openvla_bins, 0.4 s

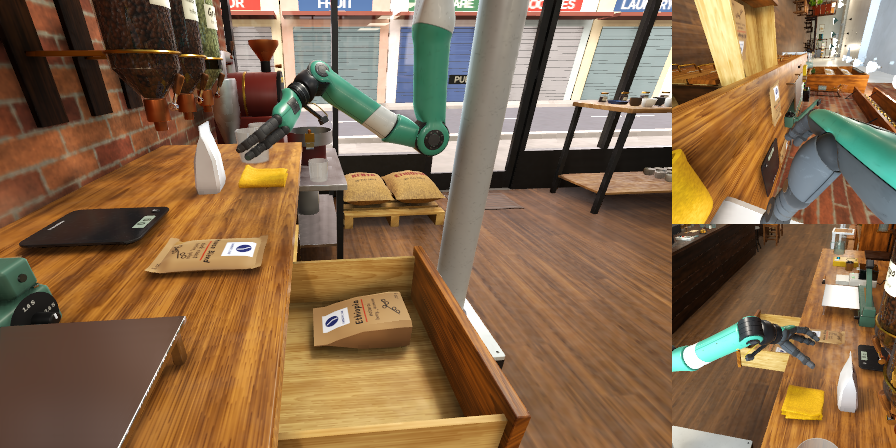R -212 -198 792, -81 56 14, 14 43 -89, 119, tips 21 -14 152, 30 130 153, 5 131 155. Camera 1182, -1 -90 -44

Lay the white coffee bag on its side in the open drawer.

93 114 175 126 126 139 255 128 128 128 128 128 128 128 128 128
